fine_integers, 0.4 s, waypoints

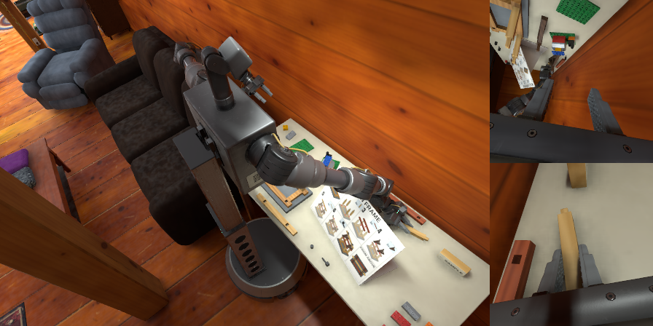R 549 -500 778, 24 -73 -64, -95 -31 0, 21. L 406 386 1079, 29 -77 -57, 95 30 7, 49. Base. Camera -173 -739 2105, 19 61 -77, 85 -50 -19
54883,-49969,77844,19996,-14493,9383,2128,40559,38600,107916,13632,17946,-6300,4928,0,0,0

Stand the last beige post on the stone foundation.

52747,-48045,87817,22315,-17160,6321,0,40552,38589,107928,13633,17946,-6297,4928,0,0,0
